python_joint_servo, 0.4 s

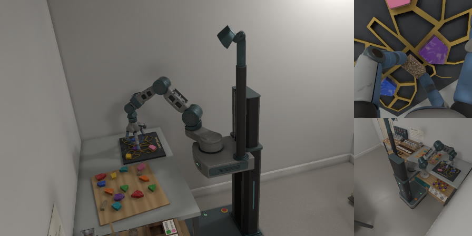R joints 67 -35 36 94 0 50 -33, 489 -373 55, 0 0 -100, 100 3 0, 38, tips 0 -27 157, 115 0 146, 0 29 157, -115 0 146. Torso joints 573. Base. Camera 544 1517 1042, -17 -90 -41, -97 22 -8
arm.servo_j([1.162, -0.619, 0.636, 1.641, 0.006, 0.868, -0.577])
arm.gripper.move(0.038)
arm.move_thumb(0.000, -0.027, 0.157)
arm.move_index(0.115, 0.000, 0.146)
arm.move_middle(0.000, 0.029, 0.157)
arm.move_ring(-0.115, 0.000, 0.146)
torso.move(0.573)
base.move(0.000, 0.000, 0.000)

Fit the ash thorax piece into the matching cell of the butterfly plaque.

arm.servo_j([1.169, -0.619, 0.654, 1.661, -0.006, 0.826, -0.566])
arm.gripper.move(0.023)
arm.move_thumb(0.000, -0.025, 0.156)
arm.move_index(0.115, 0.000, 0.145)
arm.move_middle(0.000, 0.026, 0.156)
